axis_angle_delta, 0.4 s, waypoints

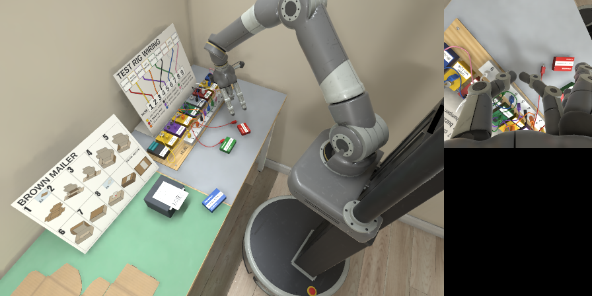R 637 -134 913, -9 -18 -98, -89 46 0, 4, tips 0 -15 176, 30 114 165, 0 12 177, -30 114 165. Base. Camera 64 595 1777, 37 -44 -82, -76 -65 0

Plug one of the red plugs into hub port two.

position: -6.2 4.3 -2.6; rotation: 0.88 -0.47 0.09 10.4; gripper: 1.6; thumb: 0.0 -0.6 0.1; index: 0.0 1.1 -0.8; middle: 0.0 0.7 0.1; ring: 0.0 1.0 -0.8
base: 0.0 0.0 0.0
